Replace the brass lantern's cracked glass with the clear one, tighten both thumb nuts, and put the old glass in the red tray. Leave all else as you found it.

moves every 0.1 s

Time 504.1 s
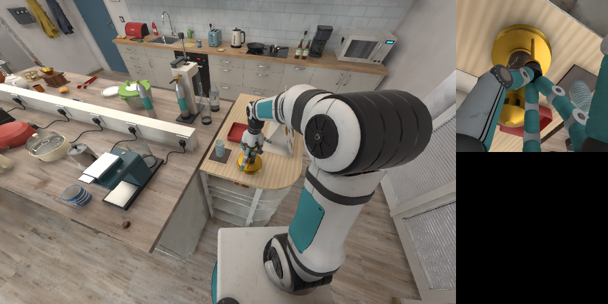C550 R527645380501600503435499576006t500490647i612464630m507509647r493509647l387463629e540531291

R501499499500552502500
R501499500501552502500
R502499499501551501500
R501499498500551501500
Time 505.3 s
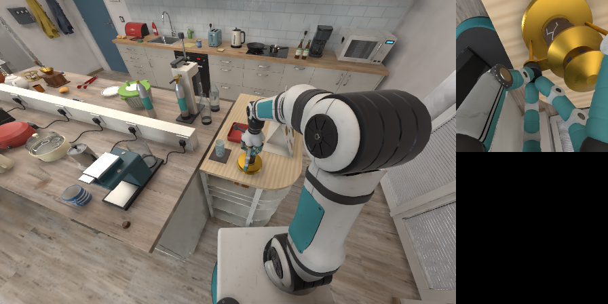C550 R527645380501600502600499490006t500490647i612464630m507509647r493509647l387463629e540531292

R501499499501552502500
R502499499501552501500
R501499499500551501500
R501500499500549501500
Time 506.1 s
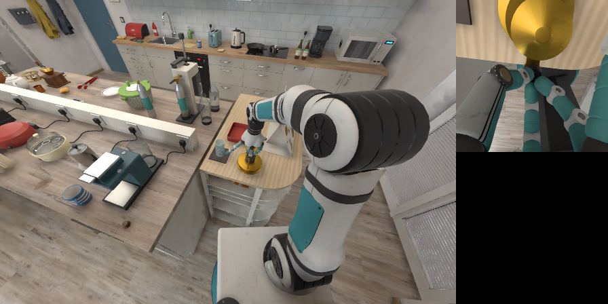C550 R527646381500600503549503413005t500490647i612464630m507508646r493508646l387463629e540531293

R501509499499449498500m499500500
R501509499499447498500m498500500
R501509499499447499500t500499500
R501509498499446499500m499500501
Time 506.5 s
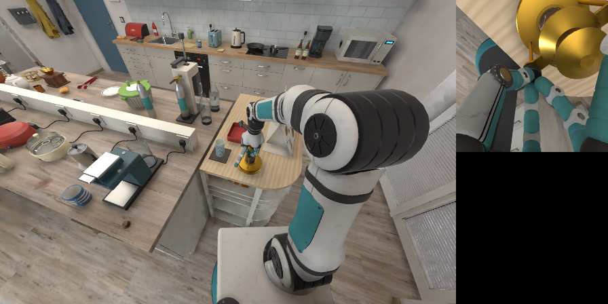C550 R527646381501600503592501462005t500490647i612464630m507508646r493508646l387463629e540531293

R501509498499446498500m499500500
R501509498499447498500r502501501
R501509498499447499500
R501509498499447499500r502502501
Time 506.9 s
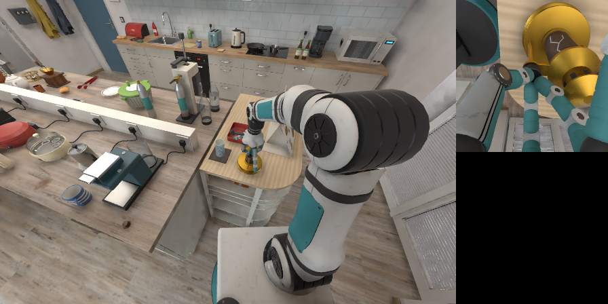C550 R527646381500600503588498548004t500490646i612464630m506508646r493507646l387463629e540531293

R501509498499446498500
R501509498499446498500
R501509498498447499500m500501500
R502509498498447499500t500498501r502503501
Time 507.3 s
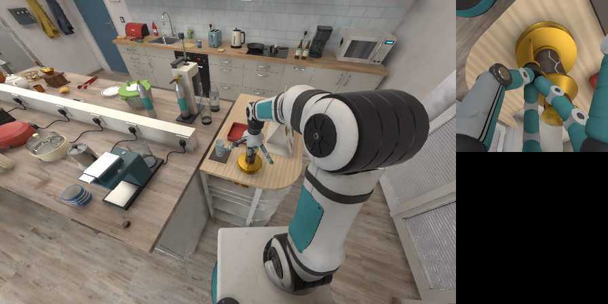C550 R527646381501600503527497596004t500490646i612464630m506508646r493508646l387463629e540531293

R502509498499447498500
R501509498499447498500t500498502r502503501
R501509498499446499500m499501501
R501509498498446499500t500497502
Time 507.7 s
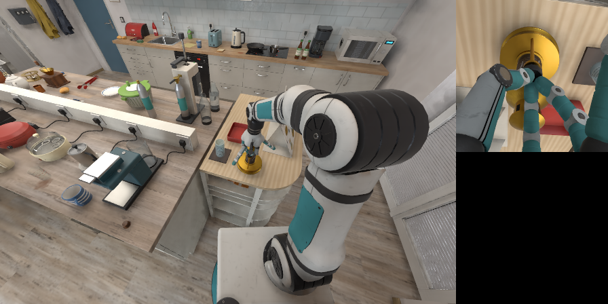C550 R527646381501600503450498587004t500491646i612464630m507508646r493508646l387463629e540531293

R501509499499447498500
R501509499499447498500t500496502m499501501r503504501
R502509498499447498500
R502509498499447498500
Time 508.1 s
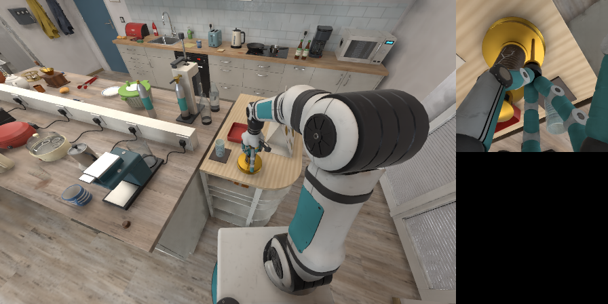C550 R527646381501600503403500526004t500490646i612464630m507508646r493507646l387463629e540531293

R502509499499446498500m499502501
R502509499499446498500t500496502r503505501
R502509499499447498500
R502509499499447498500m499503502r503506502
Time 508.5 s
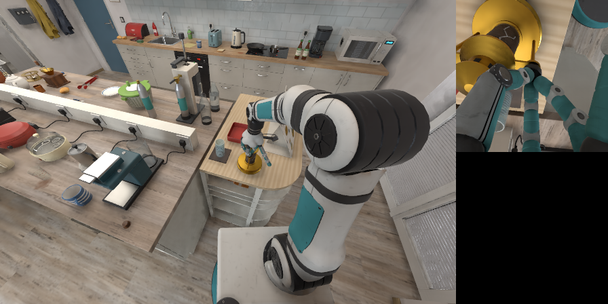C550 R527646381501600503410502457004t500490646i612464630m507507646r494507646l387463629e540531293

R502509499499447499500
R502509499499447499500m499504502
R502509499499447498500t500496502r503507502
R502505499500458498500
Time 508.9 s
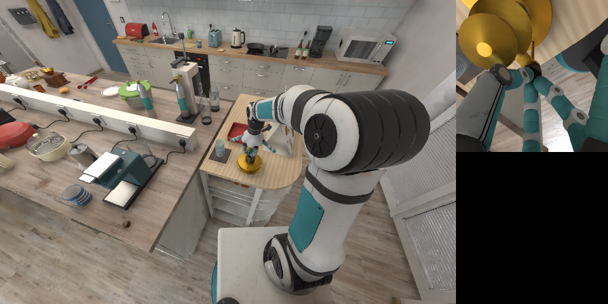C550 R527646381501600503476503403004t500490647i612463630m506507646r494507646l387463629e540531293

R502499499500479499500m498505502r503508502
R502496499t500497502
Rt500502499m499501500r501501500
Rm499498498r500496498
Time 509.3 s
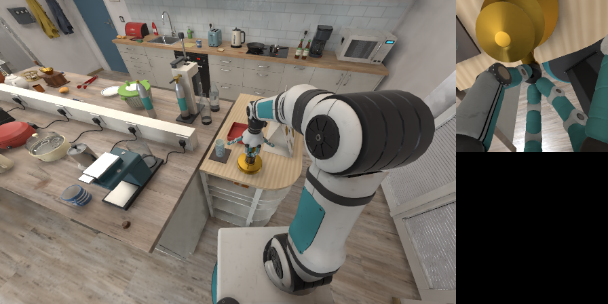C550 R527645380501600503494503400012t500486648i612463630m507512649r494513648l387463629e541531291

Rt500503498m499497498
hold
R501499499500511501500
R501499499500532501500
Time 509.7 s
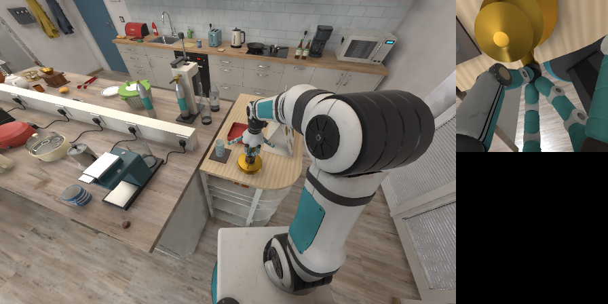C550 R527645380501600503487503401007t500489646i612463630m507509647r493510647l387463629e541531291

R501499499500547501500
R500500499501552502500
R501500499501552502500
R501499499500552501500
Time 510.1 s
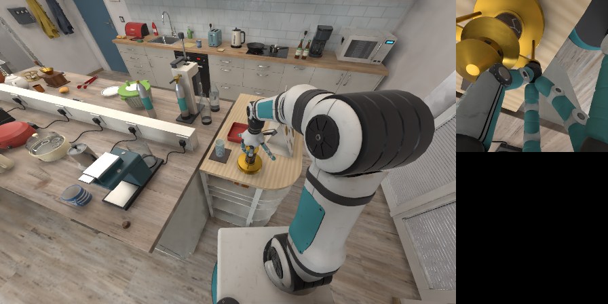C550 R527645380501600503423502436007t500489646i612463630m507509647r493510647l387463629e541531291

R501499499500552501500
R501499499501552501500
R501499499501552501500
R501499499500552502500
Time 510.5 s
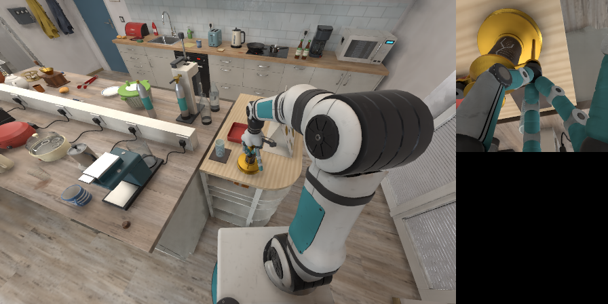C550 R527644380501600503401501510007t500489646i612463630m507509647r493510647l387463629e540531291

R501500499500552502500
R502499499501552501500
R501499498501552501500
R501499498501552502500
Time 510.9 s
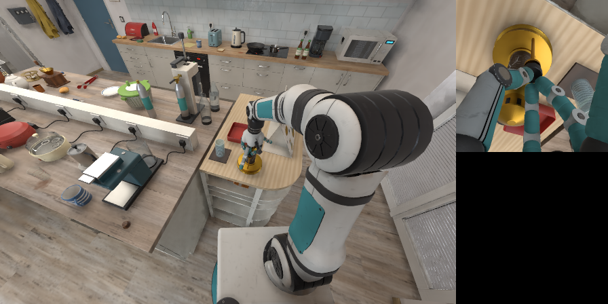C550 R527645380501600503438499578007t500489646i612463630m507509647r493510647l387463629e540531291

R501499499500552502500
R502499499500552501500
R501500499500552501500
R501500499501551502500
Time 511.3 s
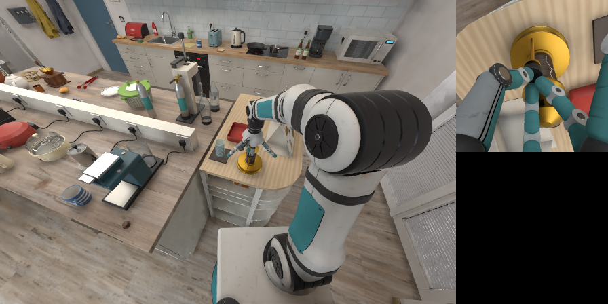C550 R527645380501600502512498599007t500489646i612463630m507509647r493510647l387463629e540531292

R501499499501551502500
R501499498501552501500
R501499499500552501500
R501499499500552501500
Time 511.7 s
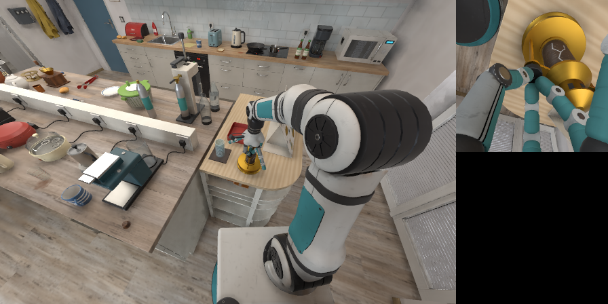C550 R527645380501600502579498561007t500489646i612463630m507509647r493510647l387463629e540531292

R502499499501552501500
R502499499501552501500
R501499499501552502500
R501499499501552502500
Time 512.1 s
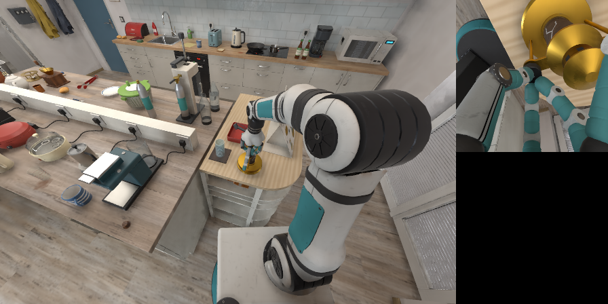C550 R527645380501600502599500486007t500489646i612463630m507509647r493510647l387463629e540531292

R501499498501552501500
R501499498501552501500
R501499499501552501500
R501501499500547502500
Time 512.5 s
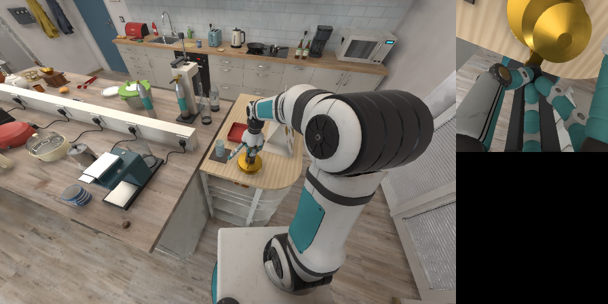C550 R527645380501600503560501420007t500489646i612463630m507509647r493510647l387463629e541531291

R501506499500527501500
R501510499500504500500
R501509499500477499500
R501509500500456499500
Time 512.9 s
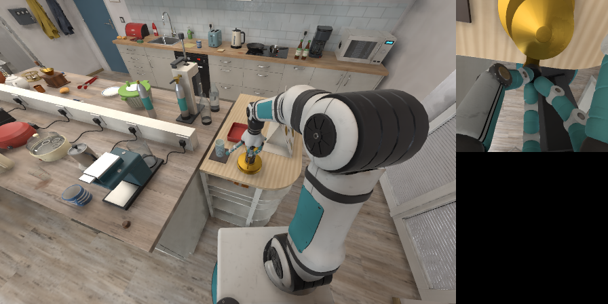C550 R527646381501600503552502414005t500489646i612463630m506508646r493508646l387463629e540531293

R500509500499448499500r502501501
R500509500499447499500i500500499r501501500l501500501
R500509499499446499500i499500500
R500509499499446499500l502501502
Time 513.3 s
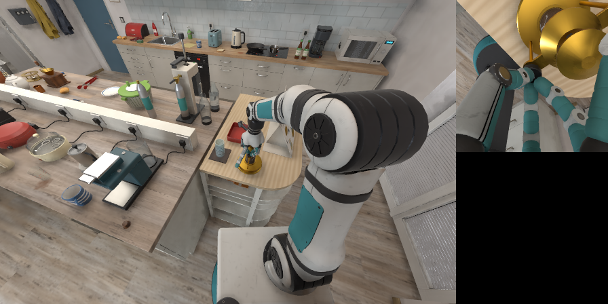C550 R527646381501600503597500476005t500490646i610464632m506509646r492508646l387463629e540531293

R500509499499447499500i501500499
R501509498499447499500
R501509498499447499500
R501509498499446499500
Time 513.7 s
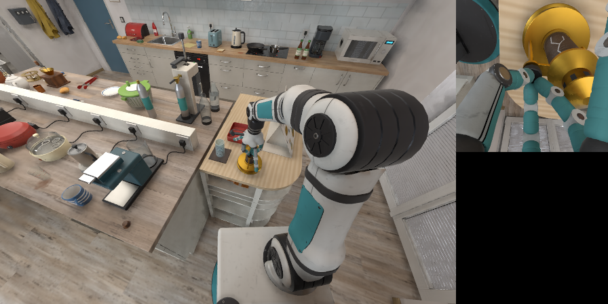C550 R527646381501600503586498552005t500491645i608465634m505509646r492508646l389464631e540531293

R501508498499446498500
R501508499499447498500
R501508499499447499500
R501508499499447499500
